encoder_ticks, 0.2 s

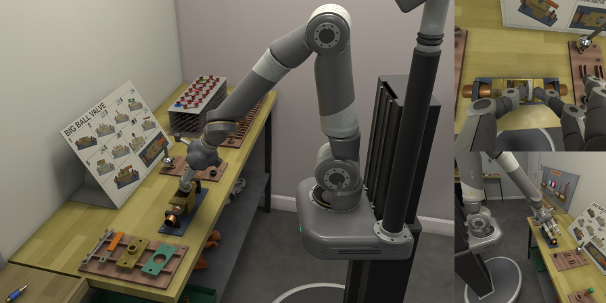R joints 12 2 -1 139 -44 12 129, 515 -143 112, 47 -24 -85, -32 -94 9, 10, tips 0 -18 175, 30 99 175, 0 15 178, -30 106 172. Torso joints 665. Base. Camera 306 1044 932, 5 -85 -52, -100 -3 -4
2183,2073,2032,3624,1545,2189,3519,10,0,-18,175,30,99,175,0,15,178,-30,106,172,665,0,0,2048

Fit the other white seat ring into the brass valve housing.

2187,2070,2032,3623,1558,2180,3504,11,0,-18,175,30,114,166,0,17,178,-30,118,163,665,0,0,2048
